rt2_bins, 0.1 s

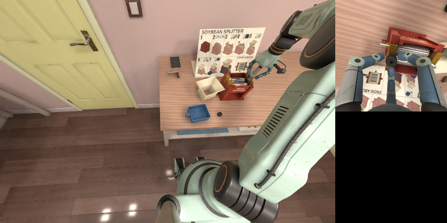R 478 -296 149, 0 0 -100, 32 95 0, 36, tips 0 -26 146, 22 13 146, -22 13 146. Base. Camera 36 207 620, 46 -2 -89, -5 -100 0

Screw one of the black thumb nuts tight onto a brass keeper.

0 128 128 128 128 128 170 190 128 128 128 128 128 128 128 128 128 128 128 128
